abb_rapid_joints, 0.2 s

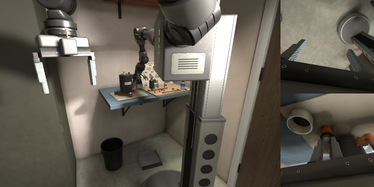R joints 130 59 132 107 38 5 85, 304 -598 57, 39 21 -90, -47 88 0, 21. L joints 135 44 -126 133 -67 21 -53, 401 300 283, 0 0 -100, -73 -69 0, 110. Torso joints 796. Base. Camera 206 650 356, 2 -96 -28, -100 -1 -3
T_ROB_R: MoveAbsJ [130.3,59.1,132.0,107.2,37.6,5.3,84.9], vmax, fine, tool0;
T_ROB_R: g_MoveTo 20.6;
T_ROB_L: MoveAbsJ [135.2,43.8,-125.6,133.2,-67.1,21.5,-53.0], vmax, fine, tool0;
T_ROB_L: g_MoveTo 110.0;
Set_torso [796.4];
Set_base [0.0,0.0,0.0];

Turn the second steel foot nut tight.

T_ROB_R: MoveAbsJ [123.4,57.0,135.4,97.4,40.4,22.1,68.5], vmax, fine, tool0;
T_ROB_R: g_MoveTo 20.1;
